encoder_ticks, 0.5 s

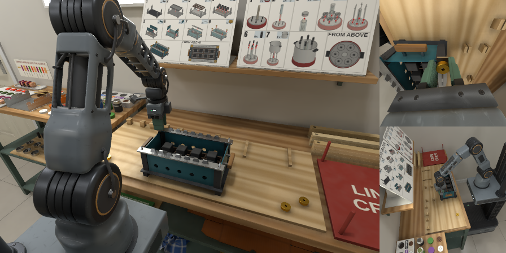R joints -10 22 109 0 48 -92, 484 72 150, 1 0 -100, 98 21 1, 27. Torso joints 534. Base. Camera -120 -298 560, 79 32 -52, 36 -93 -3
1937,2302,3289,2045,2597,1000,27,534,0,0,2048

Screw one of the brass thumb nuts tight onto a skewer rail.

1939,2308,3283,2051,2598,1709,16,534,0,0,2048
